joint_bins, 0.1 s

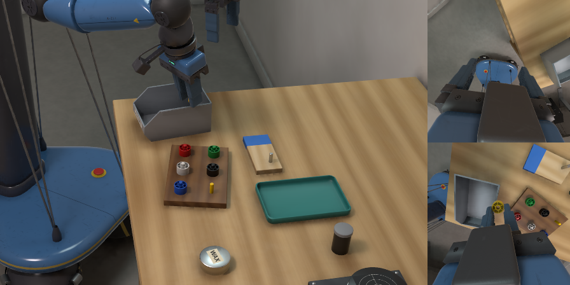R joints 4 24 84 14 -104 -69, 589 -196 110, 7 23 -97, 93 -35 -2, 24. L joints -17 20 96 0 -113 17, 530 74 132, 5 -2 -100, 0 -100 2, 94. Torso joints 715. Camera 1172 -1301 902, -35 73 -59, 89 45 4

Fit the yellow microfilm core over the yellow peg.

131 131 122 125 133 138 52 128 128 128 128 128 128 255 128
